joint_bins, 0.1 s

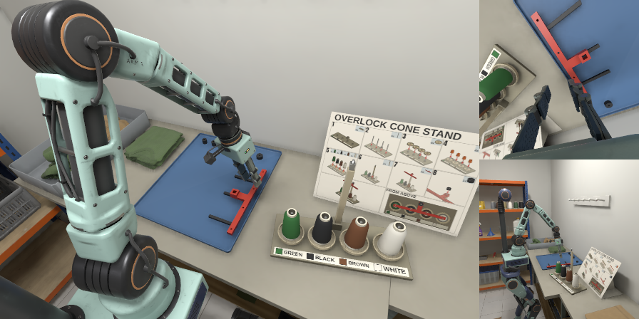R joints -5 17 -17 125 -8 31 22, 437 -120 140, 12 -18 -98, 45 88 -11, 40. Torso joints 352. Base. Camera -94 -318 757, 67 29 -68, 29 -95 -11

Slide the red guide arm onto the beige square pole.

134 133 137 124 136 132 112 74 128 128 128 128
